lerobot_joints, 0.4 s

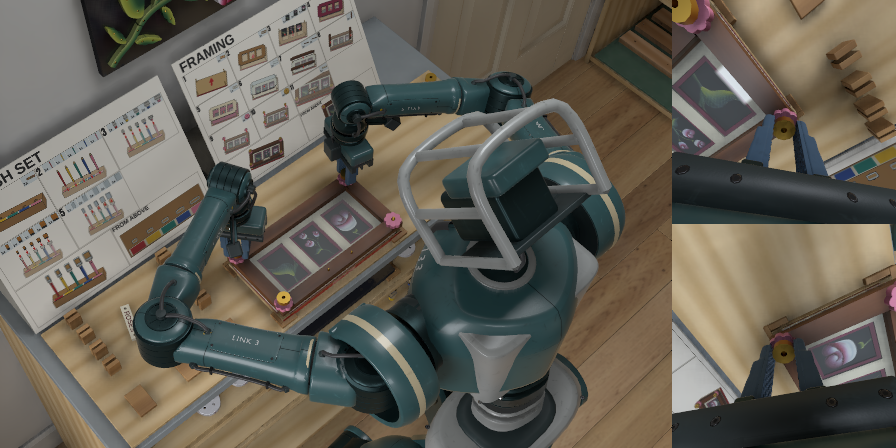R joints 71 31 -71 98 -105 101 167, 464 -115 70, 0 0 -100, -97 23 0, 24. L joints 88 39 -93 100 -92 86 -169, 465 159 70, -1 1 -100, 76 65 0, 23. Torso joints 384. Base. Camera -326 693 1588, 39 -39 -83, -67 -74 3
{"right_j1.pos": 71.5, "right_j2.pos": 30.6, "right_j3.pos": -71.3, "right_j4.pos": 97.8, "right_j5.pos": -104.7, "right_j6.pos": 100.8, "right_j7.pos": 166.6, "right_grip.pos": 22, "left_j1.pos": 88.4, "left_j2.pos": 39.1, "left_j3.pos": -93.4, "left_j4.pos": 99.8, "left_j5.pos": -91.9, "left_j6.pos": 86.3, "left_j7.pos": -168.6, "left_grip.pos": 21, "t1.pos": 383.6, "forward.pos": 0.0, "left.pos": 0.0, "turn_left.pos": 0.0}

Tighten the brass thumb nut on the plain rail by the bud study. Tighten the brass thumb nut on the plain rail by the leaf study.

{"right_j1.pos": 71.4, "right_j2.pos": 30.5, "right_j3.pos": -71.3, "right_j4.pos": 97.7, "right_j5.pos": -104.7, "right_j6.pos": 100.9, "right_j7.pos": 167.1, "right_grip.pos": 30, "left_j1.pos": 88.4, "left_j2.pos": 38.9, "left_j3.pos": -93.4, "left_j4.pos": 99.7, "left_j5.pos": -92.0, "left_j6.pos": 86.3, "left_j7.pos": -168.9, "left_grip.pos": 31, "t1.pos": 383.6, "forward.pos": 0.0, "left.pos": 0.0, "turn_left.pos": 0.0}
